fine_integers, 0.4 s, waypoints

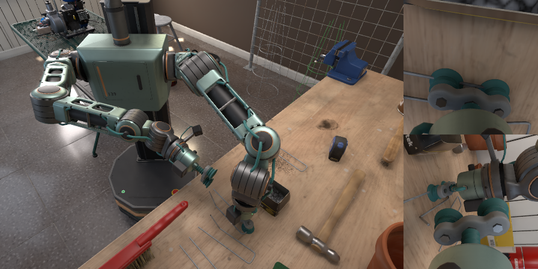R 595 342 90, 60 77 -21, 13 17 98, 40. L 661 422 -10, 1 0 -100, 79 62 1, 40. Camera 977 326 614, -72 -2 -69, -2 100 0
59488,34195,9032,6973,20605,16545,4000,66140,42191,-1042,13679,28151,124,4000

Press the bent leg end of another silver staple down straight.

60064,34743,8596,6976,20628,16505,4000,66061,42196,-2365,13709,28190,65,4000
